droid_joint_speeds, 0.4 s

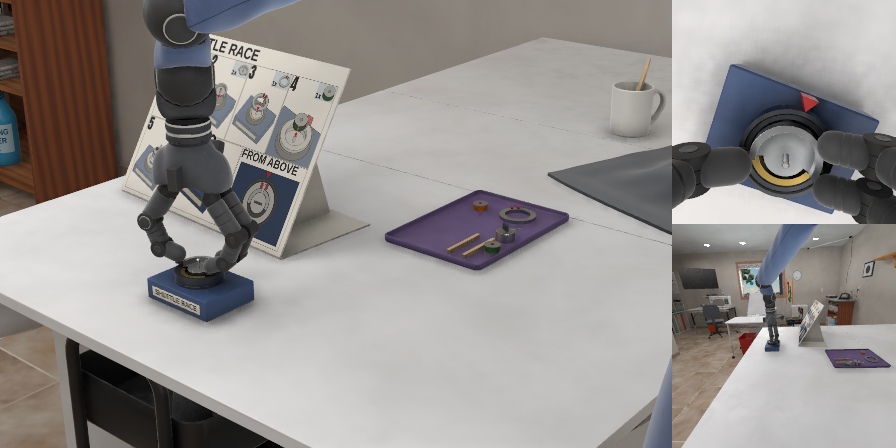R joints 97 19 -125 64 -63 20 -59, 969 -213 56, -1 0 -100, -96 -27 1, 39, tips 0 -32 159, 15 30 161, -15 30 161. Torso joints 850. Base. Camera -76 735 685, 60 -71 -38, -77 -64 -1

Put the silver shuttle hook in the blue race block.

[-0.01, 0.00, 0.00, -0.01, 0.01, 0.00, 0.00, 0.84, 0.000, 0.000, 0.000, 0.000, 0.000, 0.000, 0.000, 0.000, 0.000, 0.000, 0.000, 0.000, 0.000]
